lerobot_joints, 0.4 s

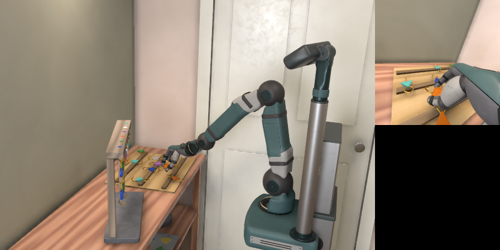R joints 12 4 135 -14 37, 559 -76 78, 45 27 -85, 73 -65 18, 13, tips 15 26 124, 15 66 125, 7 43 69. Torso joints 468. Base. Camera -97 1491 798, 32 -90 -30, -94 -34 3
{"j1.pos": 12.3, "j2.pos": 3.6, "j3.pos": 134.8, "j4.pos": -13.8, "j5.pos": 37.1, "grip.pos": 14, "thumb_x.pos": 15.4, "thumb_y.pos": 26.5, "thumb_z.pos": 124.3, "index_x.pos": 14.8, "index_y.pos": 66.3, "index_z.pos": 125.3, "middle_x.pos": 6.7, "middle_y.pos": 43.4, "middle_z.pos": 69.1, "t1.pos": 468.0, "forward.pos": 0.0, "left.pos": 0.0, "turn_left.pos": 0.0}

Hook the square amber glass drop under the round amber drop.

{"j1.pos": 0.6, "j2.pos": 0.2, "j3.pos": 134.5, "j4.pos": -12.0, "j5.pos": 7.2, "grip.pos": 0, "thumb_x.pos": 15.5, "thumb_y.pos": 31.2, "thumb_z.pos": 123.5, "index_x.pos": 15.3, "index_y.pos": 61.6, "index_z.pos": 124.3, "middle_x.pos": 6.6, "middle_y.pos": 43.4, "middle_z.pos": 69.0, "t1.pos": 468.1, "forward.pos": 0.0, "left.pos": 0.0, "turn_left.pos": 0.0}
